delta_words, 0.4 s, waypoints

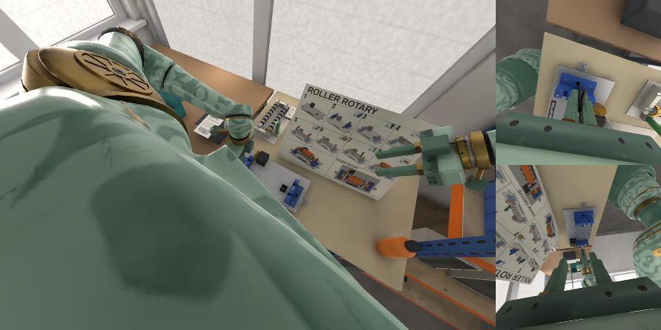R 326 374 204, -62 75 23, -35 0 -94, 41. L -26 575 339, 0 100 -1, 46 0 89, 4. Base. Head 50 62. Camera 663, 0 88 47, 100 0 0

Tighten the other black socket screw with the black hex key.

R right 0 L down 7 ccw 5 close 4 B500500500
